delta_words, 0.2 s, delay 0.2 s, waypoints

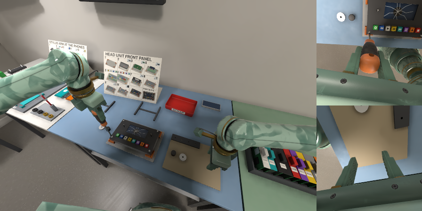R 209 478 157, 0 100 -1, 35 1 94, 52. L -238 356 285, 0 100 0, 87 0 -50, 31. Base. Camera 574, 0 72 69, 100 0 0

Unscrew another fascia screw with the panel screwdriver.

R left 1 up 1 away 1 tipaway 1 L left 2 down 2 cw 22 close 31 B500500501
